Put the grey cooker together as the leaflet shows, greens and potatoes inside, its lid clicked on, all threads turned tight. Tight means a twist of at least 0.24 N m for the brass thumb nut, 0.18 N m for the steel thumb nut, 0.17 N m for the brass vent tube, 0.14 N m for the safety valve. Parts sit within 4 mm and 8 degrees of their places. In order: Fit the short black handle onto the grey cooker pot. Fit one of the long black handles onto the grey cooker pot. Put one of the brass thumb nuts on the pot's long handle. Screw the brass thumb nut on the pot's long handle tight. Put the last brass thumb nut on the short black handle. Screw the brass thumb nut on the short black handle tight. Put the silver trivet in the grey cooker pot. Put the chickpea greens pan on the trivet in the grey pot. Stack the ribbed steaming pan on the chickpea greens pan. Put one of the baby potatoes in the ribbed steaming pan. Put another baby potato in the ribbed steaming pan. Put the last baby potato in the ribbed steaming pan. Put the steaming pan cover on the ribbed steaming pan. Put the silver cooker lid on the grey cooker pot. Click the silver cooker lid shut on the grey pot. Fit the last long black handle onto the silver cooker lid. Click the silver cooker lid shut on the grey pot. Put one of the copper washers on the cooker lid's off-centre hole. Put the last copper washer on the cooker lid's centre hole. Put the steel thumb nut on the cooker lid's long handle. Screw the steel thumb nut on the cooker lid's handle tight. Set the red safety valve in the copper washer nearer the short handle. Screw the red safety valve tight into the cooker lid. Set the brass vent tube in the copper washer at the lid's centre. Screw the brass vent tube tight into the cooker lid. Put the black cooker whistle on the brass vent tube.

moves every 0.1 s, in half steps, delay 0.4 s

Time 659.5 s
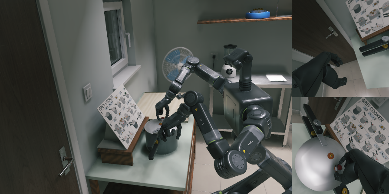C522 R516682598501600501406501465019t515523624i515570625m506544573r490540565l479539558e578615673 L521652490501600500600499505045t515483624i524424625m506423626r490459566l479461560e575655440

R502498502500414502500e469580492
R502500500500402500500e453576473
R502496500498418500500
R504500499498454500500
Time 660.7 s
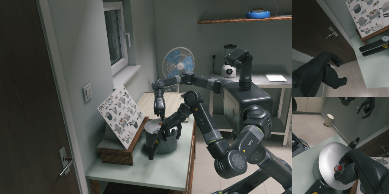C522 R516682599500600500500500400019t515523624i515570625m506544574r490540566l478539559e570640673 L521652490500600500600500505045t515483624i524424625m506423626r490459566l479461560e575655440

R502498500500502500500t500505500i500495500
R502500500500504500500
R502500500500504500500t500505500i500495500
Rt500504500i500496500
Rt500506498i500493498
Rt501516496i502484495m500500497r500500497l501500498
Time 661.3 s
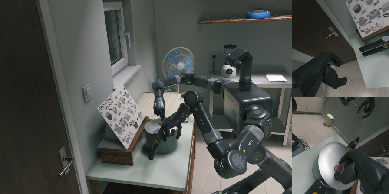C522 R516682599500600500500500400018t515524624i515570625m506544574r490540566l478539559e570640673 L521652490501600500600499505045t515483624i524424625m506423626r490459566l479461560e575655440

Rt502525491i504475490
R502498500500508500500t502525491i504475490m500500497r500500497l501501497
R502498500502540500500m500500497r500500497
R500498500502576502500t503521493i504480493m500500497l501500498
R500498500500594502500t502518494i503482494m500500497r500500497l500500498
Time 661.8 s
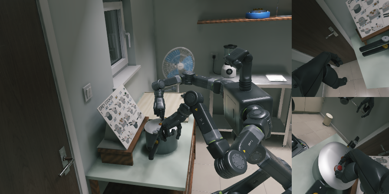C522 R516682599500600500498500400009t515530624i515563625m506544573r490540565l479539559e570640673 L521652490501600500600499505045t515483624i524424625m506423626r490459566l479461560e575655440

R502498502498594502500t502516495i503484495m500500497l500500498
R502498500500590500500t501514496i501486496m500500497r500501497l500500498e515472508
R500498500500588500500t501511497i501488496m500500497l500501498
R500498500500590500500t501509498i501489497m500500497r500501497l500501498
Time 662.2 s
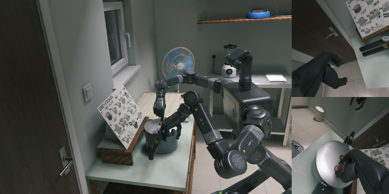C522 R515682598500600501472501404008t515530624i515563625m506544569r490540561l479540556e574639676 L521652490501600500600499505045t515483624i524424625m506423626r490459566l479461560e575655440

R500498500500596500500t501508498i501491497m500501498
R500498502500602500500m500501498r499501498l500501499
R500498502500608500500i501491498l500501499
R502498502500610500500t501510497i501490497r500502499
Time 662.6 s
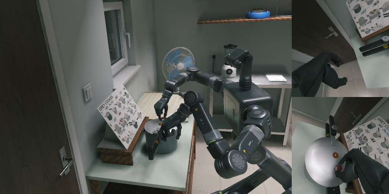C522 R515682598500600500420500440008t515530624i515563625m506544565r490541558l479540553e578634679 L521652490501600500600499505045t515483624i524424625m506423626r490459566l479461560e575655440

R502498502502612500500t501513496i502487496
R502498500502612500500t501512497i502488497r500501500e436470409
R502498500502610498500t501513497e453438403
R502498502502612498500e468414397
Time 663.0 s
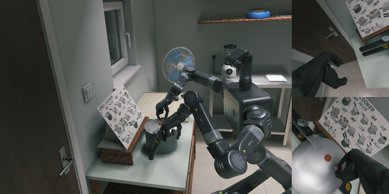C522 R515682598500600500400500507010t515530624i515563625m506545563r490542556l478542551e569631671 L521652490501600500600499505045t515483624i524424625m506423626r490459566l479461560e575655440

R504498503502612498500t502511497i501490497e481412399
R504498503502612500500t502508498i501492498e489428404
R502498502500584502500t501504499i501496499e493462434
R502496502500540502500t499500500i501500500
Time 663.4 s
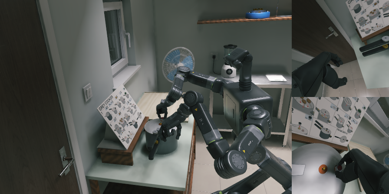C522 R515682598500600499435500576009t514530624i515563625m506545562r490543556l478542551e557624653 L521652490501600500600499505045t515483624i524424625m506423626r490459566l479461560e575655440

R502496502498496500500t500499500i500501500
R502498502498468500500t500498500
R502498502500434500500t500498500i499502500
R502498502500402500500t500496500i500503500e529482552
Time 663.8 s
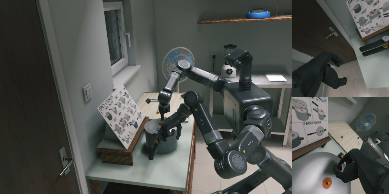C522 R515682598500600500502500600010t515530624i516564626m506545562r490543556l478542551e554610635 L521652490501600500600499505045t515483624i524424625m506423626r490459566l479461560e575655440

R502498500500384500500t500495500i500505500m500499505r500498503l501498502
R504498501500378500500m500498507r500499503l501497503
R504498501498378500500t501498500m500499508r500498506l500499504e555510600
R502498502498376500500m500500506r500499504l500499503
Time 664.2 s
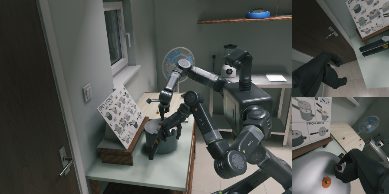C522 R515682599500600500483500599013t514527624i515566626m506545562r490543556l478542551e556609638 L521652490501600500600499505045t515483624i524424625m506423626r490459566l479461560e575655440

R502498502498384502500m500500505e563532597
R504498503498392502500m500500502r500500502l500500502
R504496501498400502500m500500502r500500502l501500502
R502498500498410500500r500500502
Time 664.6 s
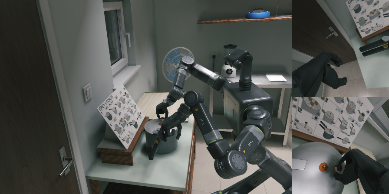C522 R515682598501600500415501552019t514523624i515571626m506543569r490542560l479539554e565609655 L521652490501600500600499505045t515483624i524424625m506423626r490459566l479461560e575655440

R500498500498418500500r500500502l501500502e526526532
R500498502498422500500r500500502
R500496502498424502500l500500502e502550518
R502496500498424502500e488576515
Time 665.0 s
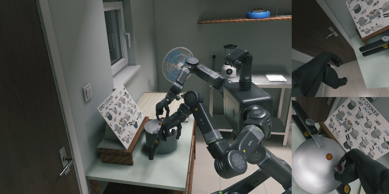C522 R515682598500600501403501477019t515522624i516571626m506543573r490541563l478539557e576616672 L521652490501600500600499505045t515483624i524424625m506423626r490459566l479461560e575655440

R502500502498422500500e477580505 Le500502500
R502500502500412500500e463582487
R502498500500402500500
R504498501498424500500
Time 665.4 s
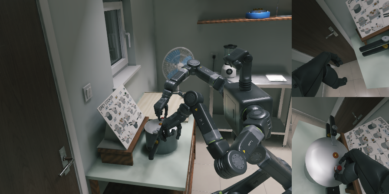C522 R515682598500600501430500428020t515522624i516571626m506543574r490541566l479539559e579623677 L521652490501600500600499505045t515483624i524424625m506423626r490459566l479461560e575655440

R502496498498462500500
hold
hold
hold
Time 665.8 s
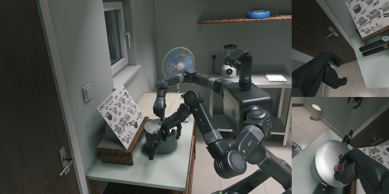C522 R515682599500600500484501401020t515522624i516571626m506543574r490541566l479539560e573638675 L521652490501600499600500505045t515483624i524424625m506423626r490459566l479461560e575656440

hold
hold
hold
hold
